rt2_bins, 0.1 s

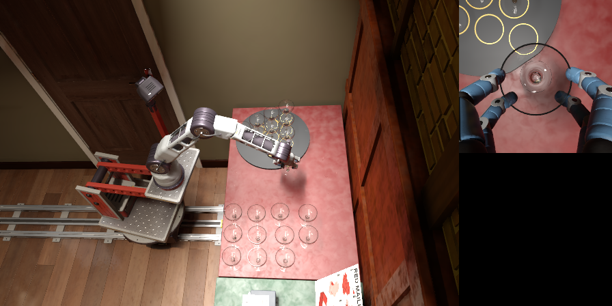R 926 177 141, 1 37 -93, 100 -2 0, 79, tips 19 -47 147, 18 48 147, -18 36 146, -18 -35 146. Base. Camera 1168 -876 1852, -27 50 -82, 95 28 -13

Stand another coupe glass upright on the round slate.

0 116 141 128 128 129 134 125 128 128 128 128 128 128 128 128 128 128 128 128 128 128 128
